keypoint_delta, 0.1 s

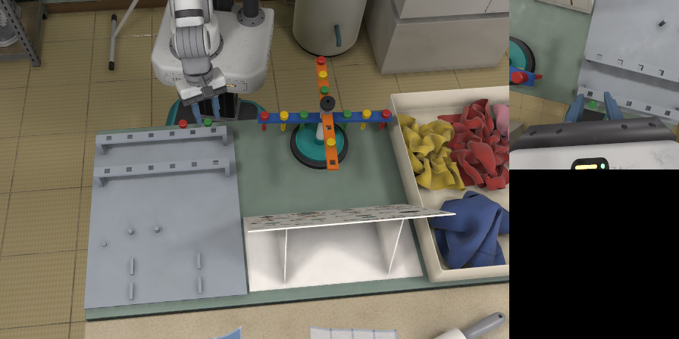R -109 1059 769, 9 98 -19, -91 1 -41, 37. Camera 1208, 1 87 50, 100 -1 0

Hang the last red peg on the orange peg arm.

R450514524502499495503498493
